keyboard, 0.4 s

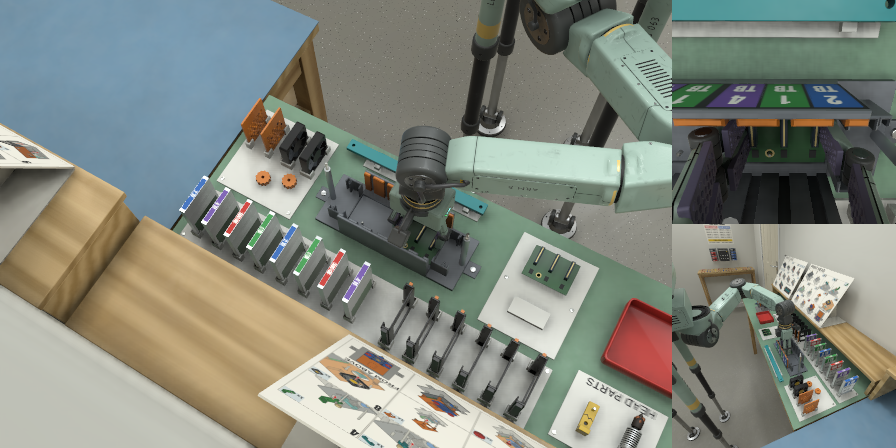R 42 1120 458, 0 100 0, 86 0 -52, 57. Base. Camera 1146, -8 92 39, 100 9 0

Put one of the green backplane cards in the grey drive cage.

> f1 i1 z10
